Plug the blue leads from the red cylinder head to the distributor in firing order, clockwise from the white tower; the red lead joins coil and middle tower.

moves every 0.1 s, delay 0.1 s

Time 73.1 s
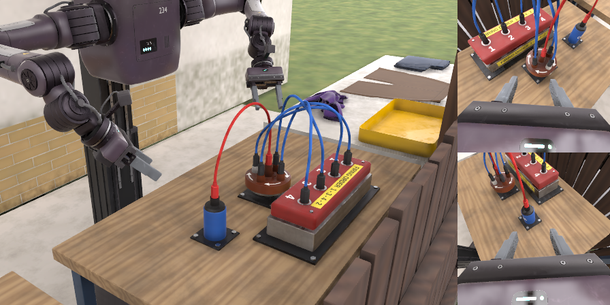C524 R462609477564571530541501409060e358550505 L532613589512571430401500483060e519548711

hold
hold
hold
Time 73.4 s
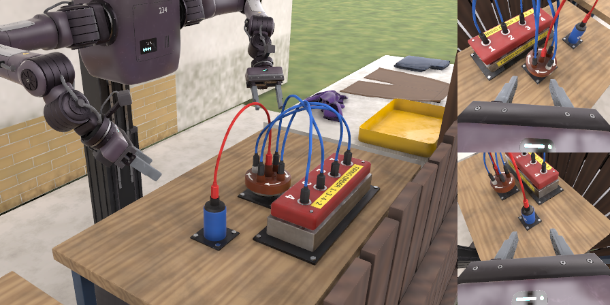C524 R462608477564571530541501409060e358550505 L532613589512571430401500483060e519548711

done
